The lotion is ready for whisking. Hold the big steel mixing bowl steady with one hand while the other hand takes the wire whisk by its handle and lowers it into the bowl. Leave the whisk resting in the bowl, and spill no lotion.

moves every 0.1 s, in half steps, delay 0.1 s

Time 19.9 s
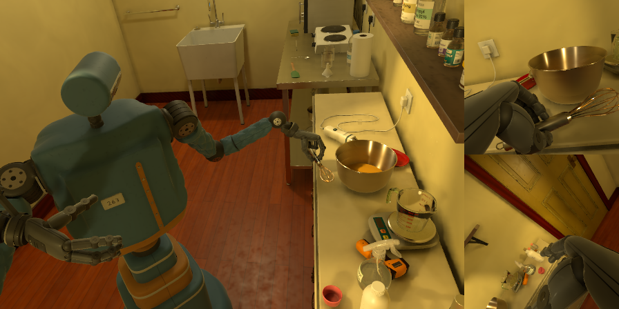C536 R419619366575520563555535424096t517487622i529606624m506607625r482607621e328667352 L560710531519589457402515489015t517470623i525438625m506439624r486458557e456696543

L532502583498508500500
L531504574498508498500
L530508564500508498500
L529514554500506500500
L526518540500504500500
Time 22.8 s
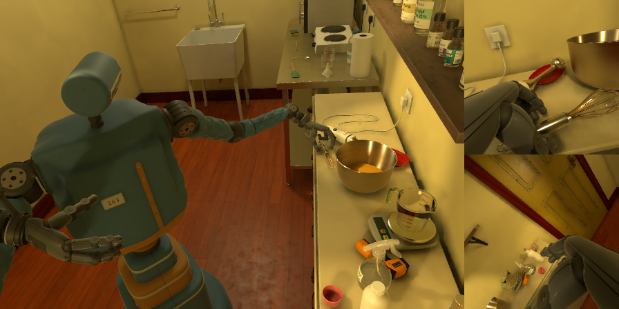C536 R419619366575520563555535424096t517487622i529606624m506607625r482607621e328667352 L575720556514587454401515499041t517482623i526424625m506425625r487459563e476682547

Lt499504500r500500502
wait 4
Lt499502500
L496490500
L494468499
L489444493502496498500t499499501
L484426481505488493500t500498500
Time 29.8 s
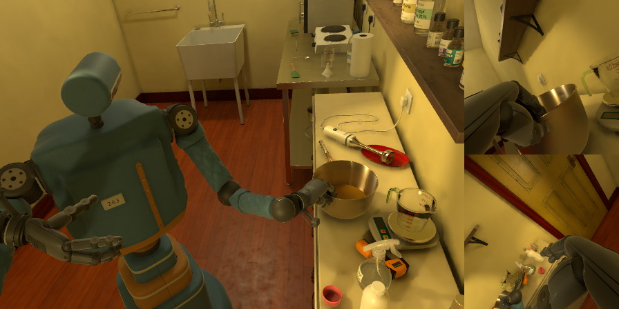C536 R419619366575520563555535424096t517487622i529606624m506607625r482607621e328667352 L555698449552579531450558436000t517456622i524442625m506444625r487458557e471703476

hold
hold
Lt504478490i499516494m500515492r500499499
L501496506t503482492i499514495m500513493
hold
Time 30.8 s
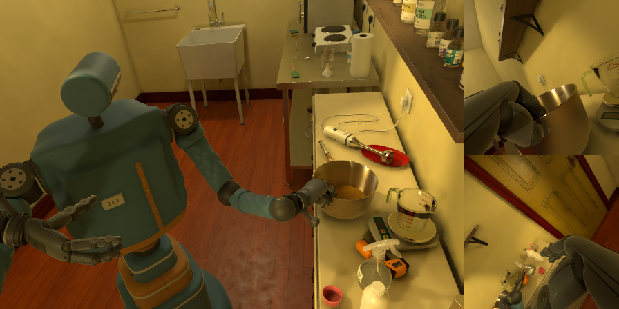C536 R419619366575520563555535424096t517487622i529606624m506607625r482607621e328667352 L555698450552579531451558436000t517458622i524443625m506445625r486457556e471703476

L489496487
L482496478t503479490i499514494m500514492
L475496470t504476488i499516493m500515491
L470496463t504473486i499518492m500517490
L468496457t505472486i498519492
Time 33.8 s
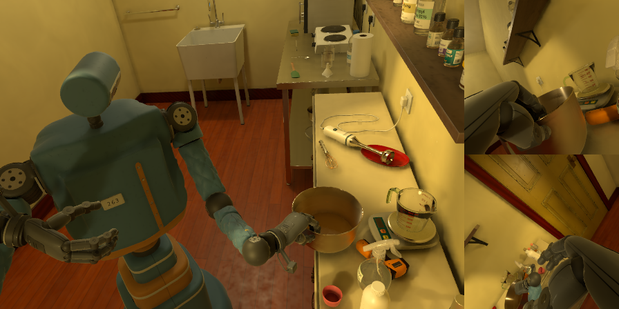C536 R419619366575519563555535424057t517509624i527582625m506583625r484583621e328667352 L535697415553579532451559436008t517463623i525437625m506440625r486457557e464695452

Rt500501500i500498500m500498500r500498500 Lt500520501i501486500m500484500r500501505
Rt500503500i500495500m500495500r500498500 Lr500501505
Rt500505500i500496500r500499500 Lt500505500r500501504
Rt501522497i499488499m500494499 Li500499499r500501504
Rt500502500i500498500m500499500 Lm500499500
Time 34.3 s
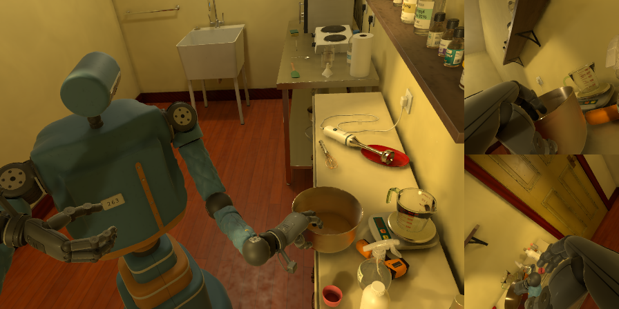C536 R419619366575519563555535424048t517515624i526578625m506580625r484580621e328667352 L535697415553579532451559436045t517484624i526422625m506423625r487459565e464695452

Rt500496500i500503500
hold
hold
hold
Rt500499500
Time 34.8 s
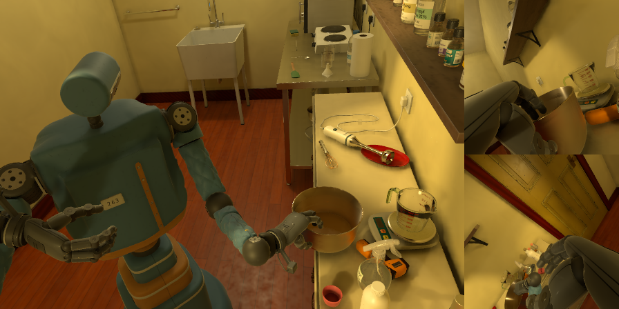C536 R419619366575519563555535424047t517516624i526579625m506579625r484580621e328667352 L535697415553579532451559436046t517484623i526422624m506422625r487460567e464695452

hold
hold
hold
hold
hold
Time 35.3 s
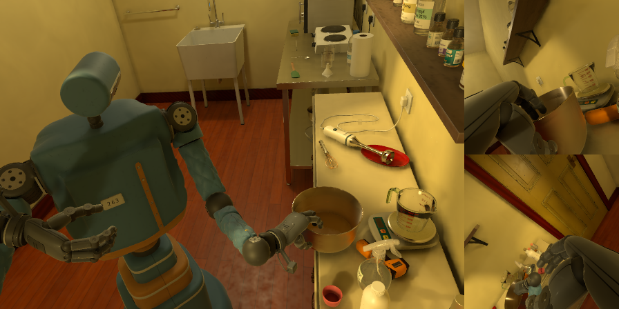C536 R419619366575519563555535424048t517515624i526579625m506579625r484580621e328667352 L535697415553579532451559436046t517484623i526422624m506422625r487460567e464695452

hold
hold
R502498504498500500500 L498494502
R521500512492494497500 L496476502
R540502520482488496500 L496452504498502500500
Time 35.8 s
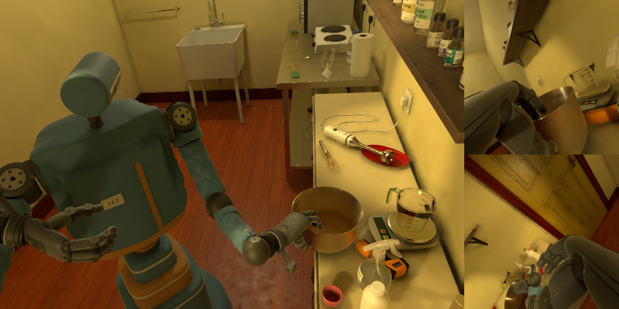C536 R420619366575520563555534424048t517515624i526579625m506579625r484580621e329667352 L534696415553579532451559436046t517484623i526422624m506422625r487460567e464695452

R555502525475486494500 L498428518496506502500
R563504530473484492500 L499412538496510504500
R565504534471484491500 L504416564495516507500
R565506532471484491500 L510428585493520507500
R563506532471484491500 L513442597491522507500e529520558
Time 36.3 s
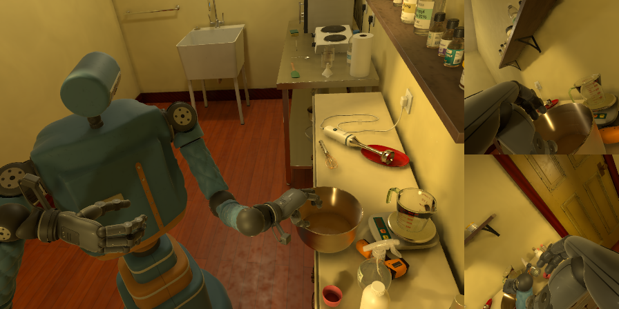C536 R436621374566532568568512428048t517515624i526579625m506579625r484580621e343667352 L535677424552582523442554439046t517484623i526422624m506422625r487460567e468697458

R563506534471484491500 L513452603491522507500
R563506534471484493500 L516460607493522507500
R561506535471484493500e555496513 L518464607493520509500
R561508535471486491500 L518468607491520509500e507508530
R563508534471486491500 L518474609491520507500e504506524
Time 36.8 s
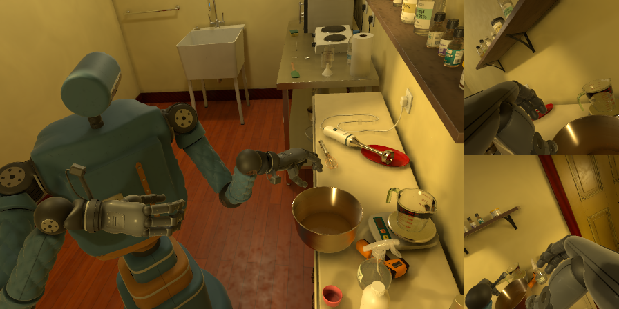C536 R452624381559544567578490438048t517515624i526579625m506579625r484580621e354665354 L539667449549587507427545448046t517484623i526422624m506422625r487460567e474700471

R561508535471486491500 L518476609493520507500e512500517
R560508537471484491500e539476507 L520476611493518507500e521490510
R560510539471486491500e528460495 L520480609493518507500e528482499
R560508537471486491500e526452494 L522482608493518507500e540474500
R558508537471486491500e535462505 L524486608493518507500e552470517
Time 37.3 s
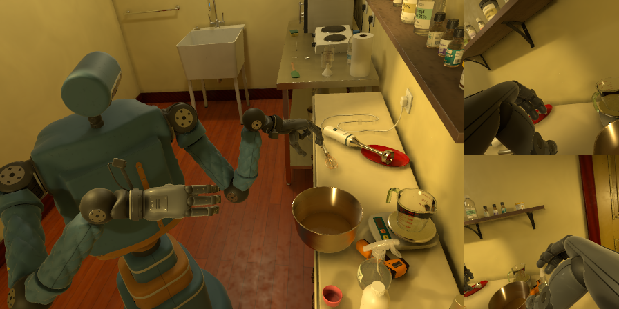C536 R471628392553559560584466458048t517515624i526579625m506579625r484580621e368657355 L545661481541590489414534461046t517484623i526422624m506422625r487460567e481697475

R558508537471486489500e544476516 L526488610494518505500
R556510541471486489500 L528488610494516505500
R556510541471488489500 L528490608493516507500
R554510541471488489500e542464518 L528492606493516507500e539474603
R554512541471488489500e538456517 L530492606494516505500e520484633
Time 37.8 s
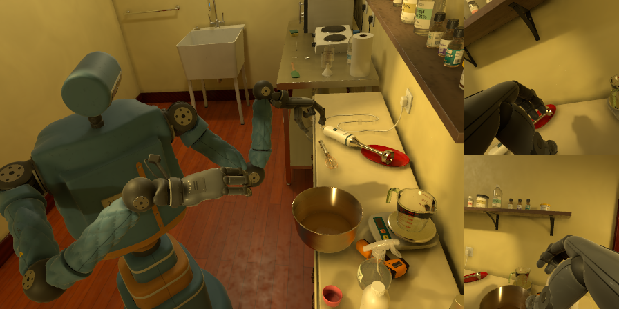C536 R488632402552570549584449482048t517515624i526579625m506579625r484580621e380649361 L554658510533591476407527475046t517484623i526422624m506422625r487460567e496688492

R552510543471488489500e538450521 L530490608494514505500e518472611
R552512541471488489500e538444523 L532492606492514505500
R550514540471490489500e539442527 L533494601494514505500
R550514542469490489500e539444535 L534496603494514505500
R548514546469490489500e542444542 L536496605494514505500
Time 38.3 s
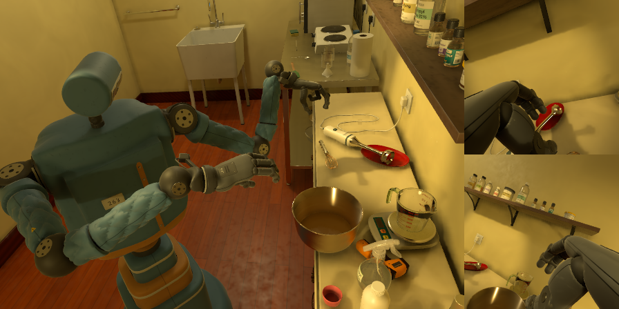C536 R502636412554576536580440505048t517515624i526579625m506579625r484580621e388637365 L562657536524591467403521486046t517484623i526422624m506422625r487460567e501679513

R546514546471490489500e543450548 L536498603496514504500
R540512541473492488500e536460547 L533500593496512504500
R531508533477494490500e530470543 L527498578496510504500
R514504519488496495500e516484527 L514498543
R501500506e507498511 L501498514
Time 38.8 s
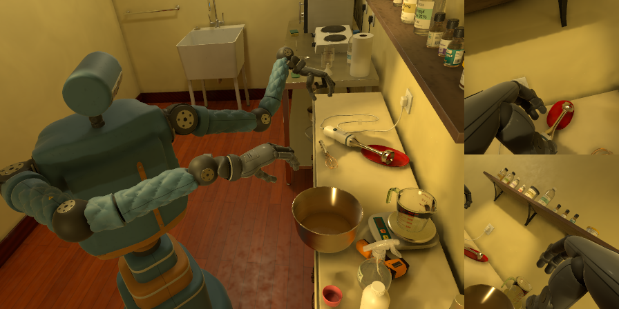C536 R515640423559578520573437528048t517515624i526579625m506579625r484580621e398624377 L572657562515590458401516498046t517484623i526422624m506422625r487460567e504659532

hold
hold
L498498500
hold
R494496503
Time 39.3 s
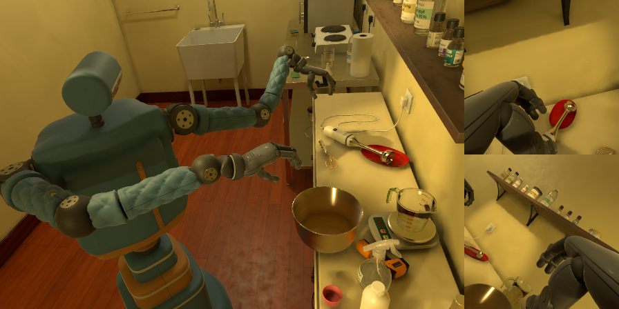C536 R516640423560578519572437530048t517515624i526579625m506579625r484580621e399624378 L573658563515590459401515498046t517484623i526422624m506422625r487460567e504658533

R490494505 L496496500
hold
hold
hold
L498498500
R496506500e504512500 L498506500e502508498
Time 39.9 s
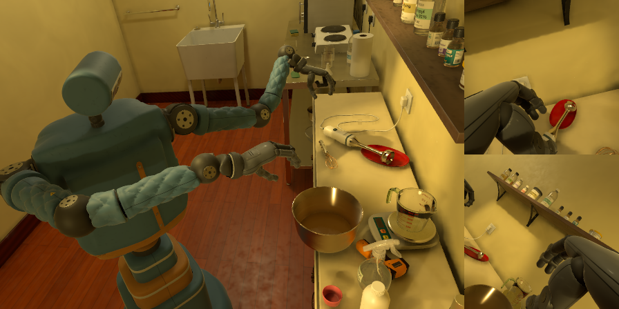C536 R516640424560578519572437530048t517515624i526579625m506579625r484580621e398623377 L572657563515590459401515498046t517484623i526422624m506422625r487460567e504658533

R496520500e506524497 L496518500e506518495
R496532500e505534493 L498530498e507528493
R496538500e507540491 L498536498e505536493
R496548500e507548491 L498546498e505542491
R496548500e507546491 L496546500502500500500e505540491
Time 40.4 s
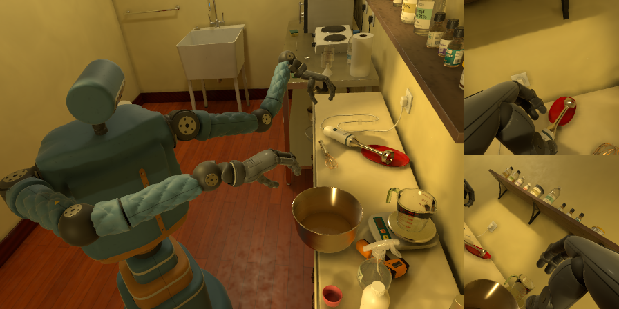C536 R516649423560578519572437530048t517515624i526579625m506579625r484580621e399633375 L573666563515590459401515498046t517484623i526422624m506422625r487460567e505667531

R496538500e507540491 L496536500e505534493
R496530500e507536491 L496528500e506530495
R494530501e507536491 L496528500e506530497
R496532502e507536491 L498532500e506530495
R496532502e509538491 L498532500e508530495
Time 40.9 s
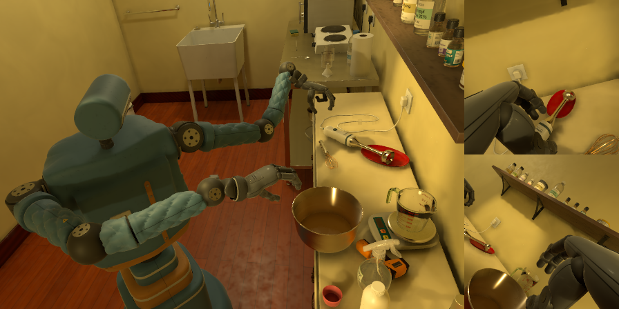C536 R516660423560578519572437530048t517515624i526579625m506579625r484580621e401644372 L573677563515590460401515498046t517484623i526422624m506422625r487460567e507676529

R496536502e509542489 L498534500e508534495
R496542500502500500500e509548487 L496540500e507538493
R496538500e509546489 L496538500e507536493
R494534503e509542489 L496534500e508532495
R494532503e509540491 L496532500e508532495
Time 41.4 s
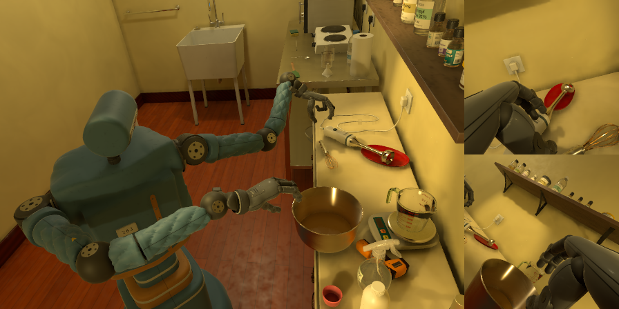C536 R516671423560578520572437529048t517515624i526579625m506579625r484580621e402656368 L573688563515590460401515498046t517484623i526422624m506422625r487460567e509686527

R496534502e511540491 L498534500e507532493
R496534502e511540491 L498534500e507532493
R496532502e511540489 L496532500e508530495
R494532503e511540489 L496532502e508530495
R494530503498500500500e511538489 L496530502e510528495
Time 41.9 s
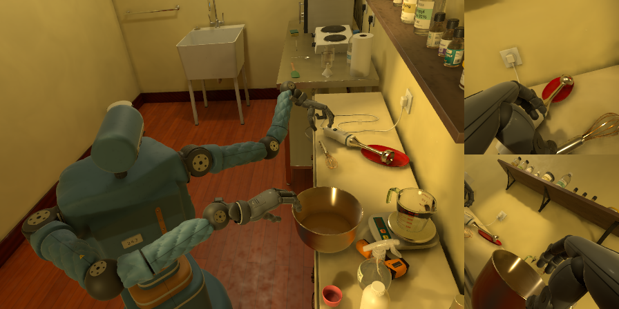C536 R516680423560578520572437529048t517515624i526579625m506579625r484580621e404665365 L573697563515590460401515498046t517484623i526422624m506422625r487460567e510693526

R496520502e511530489 L496522502e510522495
R494508505e508514495 L494510503498500500500e506512497
R494498505500500498500e502500500 Le502502498
Re500496502
R496500500
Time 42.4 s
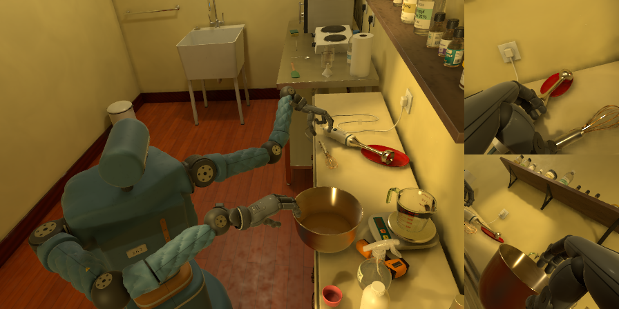C536 R516685424560578519572437530048t517515624i526579625m506579625r484580621e406671362 L572702563515590459401515498046t517484623i526422624m506422625r487460567e512697525

hold
hold
Re500488504 L498498500
Re501468506
Re497448508
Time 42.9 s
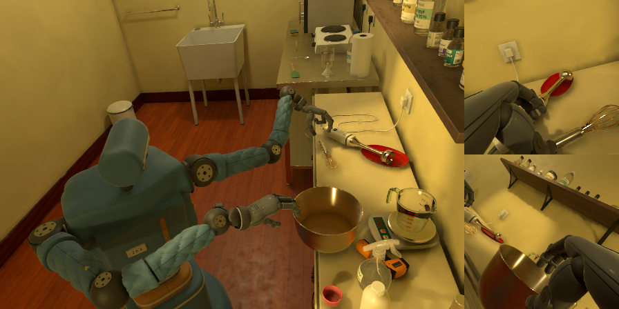C536 R516685424560578519572437530048t517515624i526579625m506579625r484580621e406670362 L572702563515590459401515498046t517484623i526422624m506422625r487460567e512697525

Re497448510
Re497454512
Re497458514
Rt500501500i500499500m500499500r500499500e502462518 Lm500501500
R505504506500496502500t500505500i500495500m500495500r500495500 L499508494t500495500i500504500m500505500
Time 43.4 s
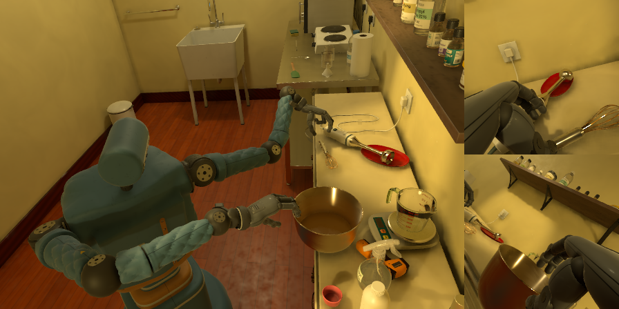C536 R516685424560577519572437530048t517515624i526579625m506579625r484580621e404657365 L572702563515590459401515498046t517484623i526422624m506422625r487460567e512697525

R517512510504492502500 L503522486
R527522514506490503500t500505500i500495500m500495500r500495500 L504538480i500504500m500505500
R529530513508490503500t500504500i500495500m500495500r500495500 L506548477t500499500i500501500m500501499
R525532512506490501500t500504500i500495500m500495500r500495500 L504550482t500492499i500504500m500504499r500500498
R517536509504492502500t500504500i500495500m500495500r500495500 L501546486t500499500i500500501m500501500r500500499
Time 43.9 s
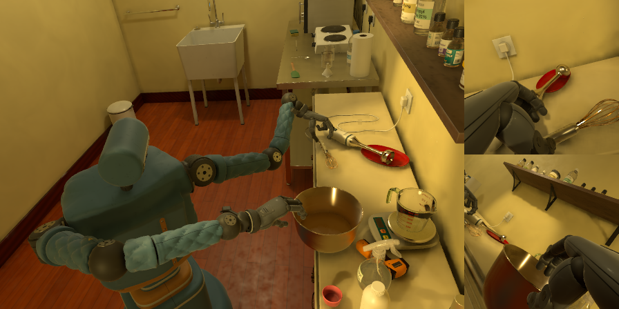C536 R521690427557578527571437532036t517520624i526573625m506573625r485574621e408655372 L574711559515590459401515498036t517480623i526426624m506427625r487460567e512704521

R509530505504496502500t500504500i500495500m500495500r500494500 L499536492t500492499i500504499m500505499r500500498
R502524504504498500500t500504500i500495500m500495500r500495500 L499528494t500503501i500501500m500499501r500500501
R500516502500498500500t500505500i500495500m500495500r500494500 L498516496i500501500
Rt500505500i500495500m500495500r500494500 L498504500i500499501
R496498500500500500500t500505500i500495500m500495500r501494500 Li500499500
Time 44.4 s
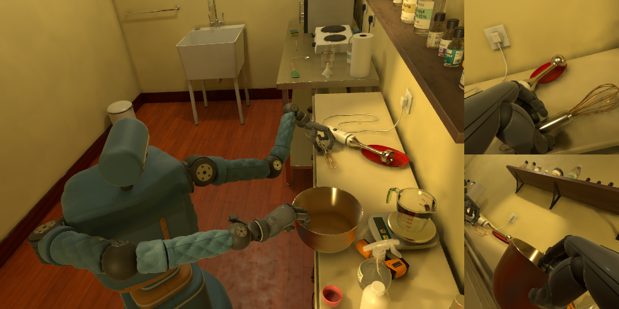C536 R525698428554578532570437534021t517527624i525565625m506565625r486564621e412660376 L575720557515590459401515498030t518475623i526429625m506429625r487460566e511710518

Rt500505500i499495500m500495500r501494500 Lt499504501
Rt500505500i499495500m500495500r501494500
Rt500505500i500499500m500495500r500499499 Lt498505501
Rt500505500m500495500
Rt500505500m500494500 Lt497506500
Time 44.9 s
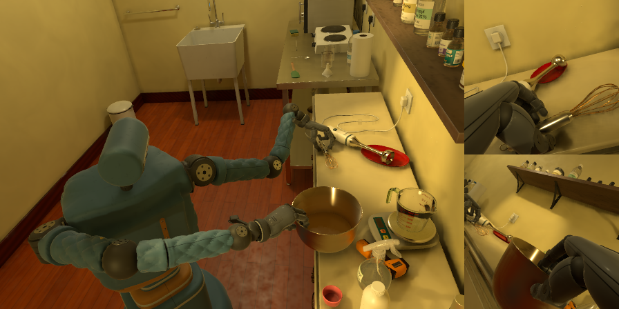C536 R525698428554578532570437534008t517534624i525560625m506557625r486559621e412660376 L575720557515590459401515498031t518476624i526428624m506428625r487460567e511710518

Rt500505500m500499500 Lt497504500m500501500
Rt500505500m500500499 Lt498497500i500504500m500506500
Rt500504498i500497499m500496498 Lt499497500
Rt501511496i499492498m500492497r500498499 Lt499496500i500504500m500506499
Rt502517493i499488496m500490496r500497499 Lt499496500i500504500m500506500
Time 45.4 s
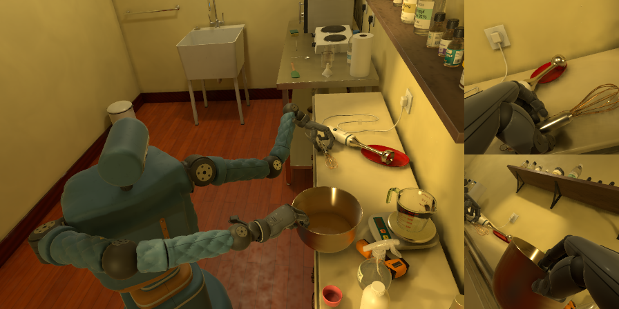C536 R525698428554578532570437534002t517539624i525560625m506556625r486561621e412660376 L575720557515590459401515498026t518475624i526431624m506433625r487460567e511710518

Rt502519492i499489496r500497499 Lt499496500i500504500m500505500
R496496500 Lt499496500i500504500m500505500
Rm500492496 Lt499496500i500504500m500506500
Lt499500500i500504500m500501500
Li500504500
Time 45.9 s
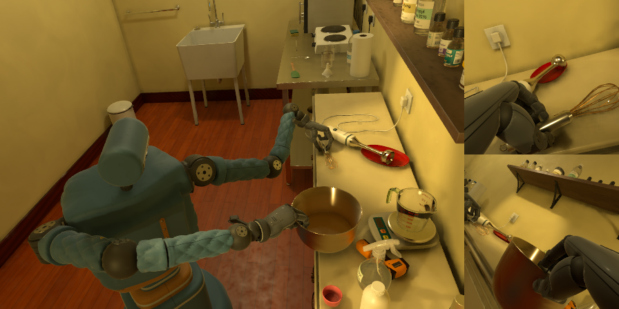C536 R524698428554578532570438534000t517540623i524557624m506554625r486559620e412660376 L575720557515590459401515498018t518472624i525437625m506439626r487460567e511710518

Lt499498499i500501500m500502499
Lt500489498i500503499m500507498r500500499
Lt501482495i499507498m500510496r500500497
Lt502477493i499510497m500512495
Lr500500497
Lm500512495r500500497
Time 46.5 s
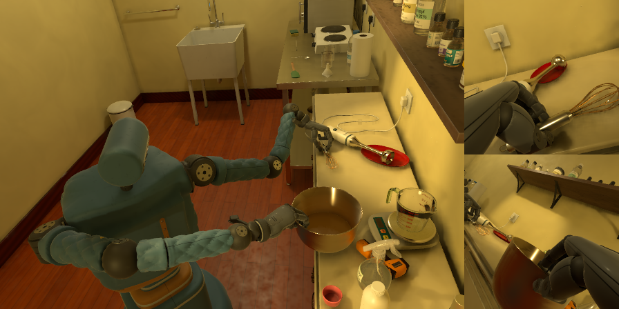C536 R524698428554578532571438534000t517540623i524557624m506554625r486559620e412660376 L575720557515590459401515498015t517470624i525438625m506440625r487460564e511710518

hold
Lr500500497
hold
Lr500500497
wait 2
Lr500499498
L496498500
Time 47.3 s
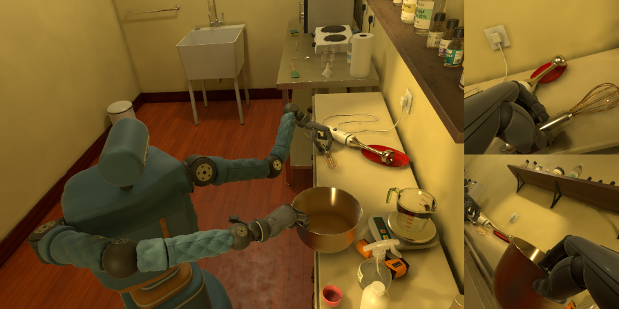C536 R524698428554578532571438534000t517540623i524557624m506554625r486559620e412660376 L575720557515590459401516498015t517470624i525438625m506440625r487459557e511710518

L496492500
L498482498i499510496r500498499
L498468498t501481494i499509497m500510495
L496456496t501485496i499507498m500509497
L495448490
L495448486t501483495m500509496
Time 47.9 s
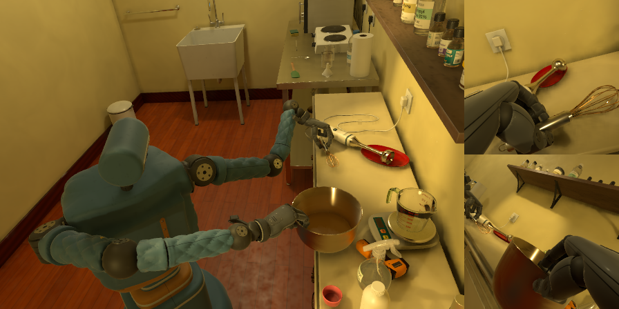C536 R525698428554578532571438534000t517540623i524557624m506554625r486559620e412660376 L574714556515590459401515498015t517471624i525438625m506440625r486457556e512707518

L495452484t502481494i499509497m500510495
L495466488t502479493i499510496m500511494
L495484494t503478493m500511495
hold
Lm500510496
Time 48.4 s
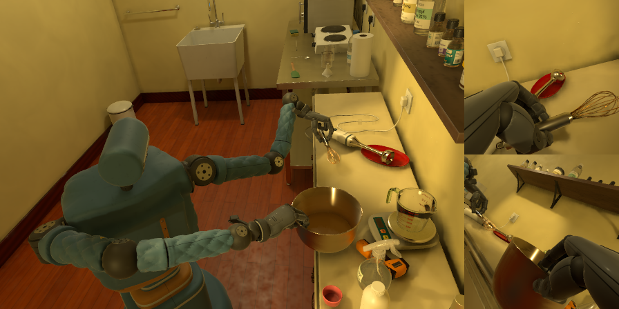C536 R525698428554578532571438534000t517540623i524557624m506554625r486559620e412660376 L574706553514590459401515498014t517470624i525439624m506441625r486457556e513705518

hold
hold
hold
L496496498
hold
hold
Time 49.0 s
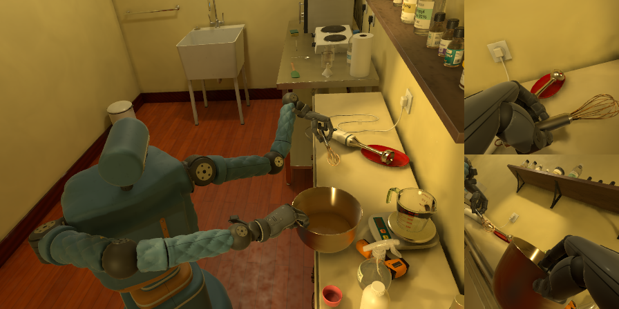C536 R525698428554578532571438534000t517540623i524557624m506554625r486559620e412660376 L574706553515590459401515498013t517469624i525438624m506442625r486457556e513706518

L496494496500500498500
L496480476500506496500
L496464452501512494500e492520501
L492448430503518490500e475534516
L490442415503522490500e474530520
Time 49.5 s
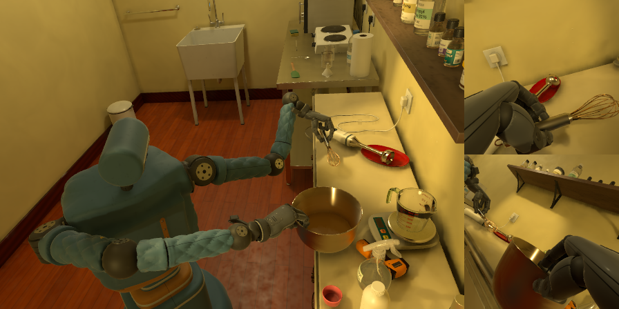C536 R525698428554578532571438534000t517540623i524557624m506554625r486559620e412660376 L574702548515590459402518502013t517469624i525438624m506442625r486457556e513708518

Rt503517493m500491496r500497499 L490436409503524490500e481516516
L489436407501524488500e486508517
L491436406501524488500e488500519
L491436406501524488500e488490525
L489436405503524488500e489482529
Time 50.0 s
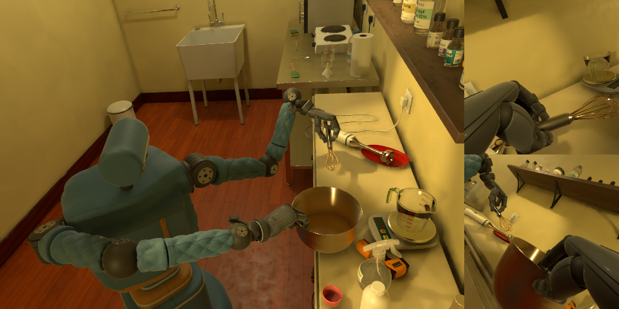C536 R525698428554578532570438534000t517540623i524557624m506554625r486559620e412660376 L572685521516590460408528526013t517469624i525438624m506442625r486457556e507710525

L489440403503526488500e493474529
L491446398503526486500e501474516
L491454396505526486500
L488466393507528483500
L488478391508530481500
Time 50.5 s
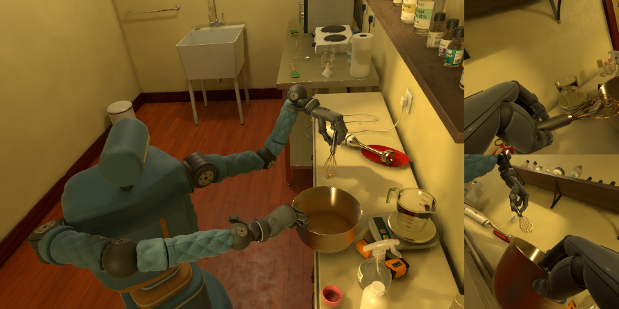C536 R525698428554578532570438534000t517540623i524557624m506554625r486559620e412660376 L570672493517590461421536549013t517469624i525438624m506442625r486457556e508704528

L488492391510530481500
L490506390512530481500
L490520392514530481500
L489532397514530481500
L485542405512530483500
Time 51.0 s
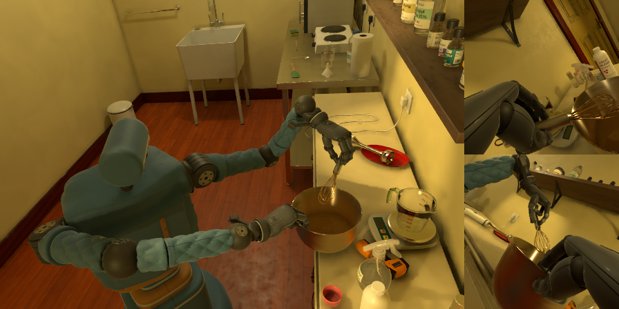C536 R525698428554578532570438534000t517540623i524557624m506554625r486559620e412660376 L567675463522592467445539573013t517469624i525438624m506442625r486457556e510701526

L482548415511530485500
L480548432507530489500
L479544450505528493500
L483540467504526496500
L488534479502522498500t504479493i499511497m500509496
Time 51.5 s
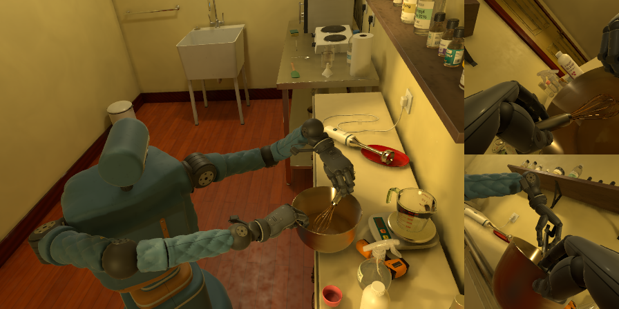C536 R525698428554578532570438534000t517540623i524557624m506554625r486559620e412660376 L563687445523592469469537588013t517469624i525438624m506442625r486457556e510702526

L495528490500518500500
L498522496500516502500
L500520500500514502500
L502516504500512502500
L500508504
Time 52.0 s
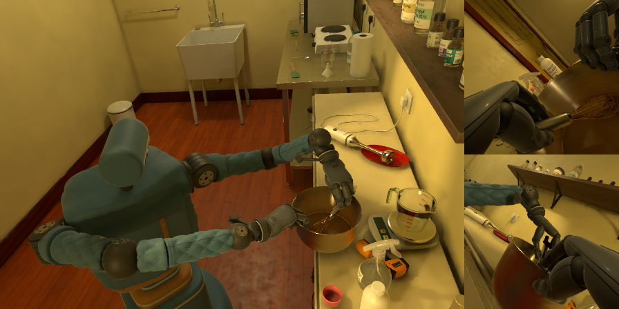C536 R525698428554578532570438534000t517540623i524557624m506554625r486559620e412660376 L562696442517593467485536592013t518469624i525438625m506442625r486457556e510704525

hold
hold
hold
hold
hold
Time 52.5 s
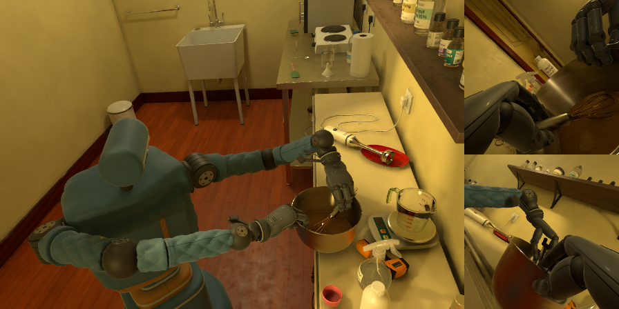C536 R525698428554578532570438534000t517540623i524557624m506554625r486559620e412660376 L562698442515593466487536593013t518469624i525438625m506442625r486457556e510705525

hold
L498496500t503483495i499509497m500507497
Lt501493499i500504499m500503499
Lt500501500i500499500m500499500
Lt500501500m500499500
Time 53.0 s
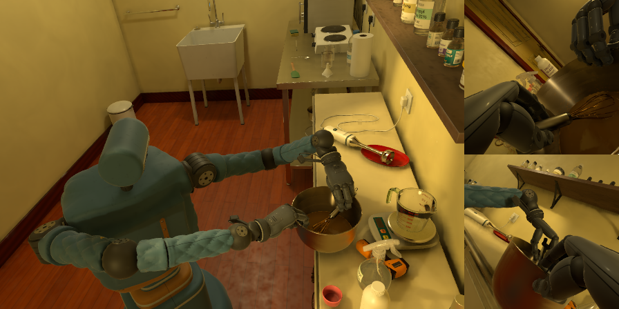C536 R525698428554578532570438534000t517540623i524557624m506554625r486559620e412660376 L563698442515593467487535593014t518470624i525438625m506442625r486457556e510705524

Lt500501500i500498500m500498500
Ri499491497m500490495r500497499 Lt500502500i500498500m500498500
Lt500504500i500495500m500494500r500501501
Lt500510499i501490500m500487499r500502505
Lt500507499i501492500r500501505
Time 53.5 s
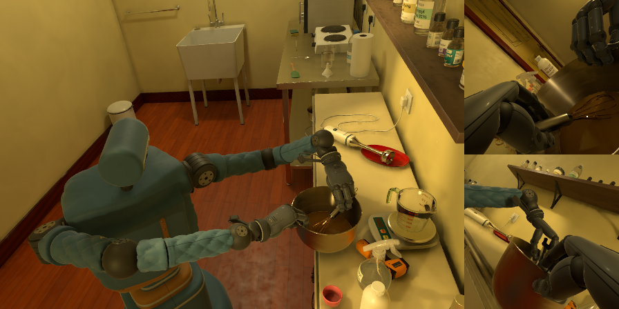C536 R525698428554578532570438534000t517540623i524557624m506554625r486559620e412660376 L563697442515593466487536593020t517473624i525434625m506438625r486457556e510705524

Lt500504500r500501506
Li500499500
Lr500502507
Lr500502507
Lr500501507
